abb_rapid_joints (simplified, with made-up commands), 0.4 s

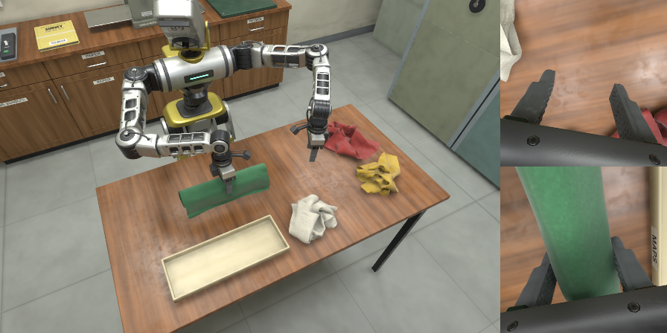R joints 83 21 -83 88 -101 93 -23, 484 -52 927, 9 0 -100, 100 0 9, 54. L joints 105 51 -107 86 -80 85 -82, 498 298 962, 0 0 -100, -91 42 0, 60. Torso joints 392. Base. Camera 1147 -265 1845, -59 28 -76, 42 91 1
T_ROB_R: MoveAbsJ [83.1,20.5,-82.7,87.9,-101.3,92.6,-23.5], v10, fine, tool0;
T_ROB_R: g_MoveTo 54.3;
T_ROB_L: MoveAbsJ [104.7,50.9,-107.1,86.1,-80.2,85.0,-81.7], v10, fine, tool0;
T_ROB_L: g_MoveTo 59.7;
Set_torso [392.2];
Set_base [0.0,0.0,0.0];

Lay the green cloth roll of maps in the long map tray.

T_ROB_R: MoveAbsJ [83.1,20.5,-82.7,87.8,-101.2,92.6,-23.5], v50, fine, tool0;
T_ROB_R: g_MoveTo 48.5;
T_ROB_L: MoveAbsJ [104.6,50.8,-107.1,86.0,-80.2,84.9,-81.7], v50, fine, tool0;
Set_base [16.8,0.0,0.0];
